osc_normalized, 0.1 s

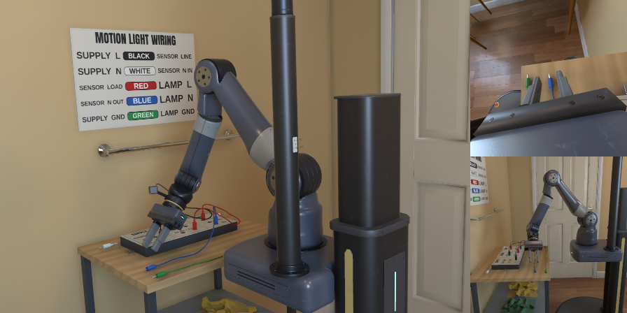R 421 222 73, -6 68 -73, 99 15 5, 33. Base. Camera -751 886 516, 75 -64 -15, -65 -76 -4

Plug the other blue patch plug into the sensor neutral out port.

[-0.001, 0.004, -0.047, 0.000, 0.024, -0.021, 0.41, 0.000, 0.000, 0.000]
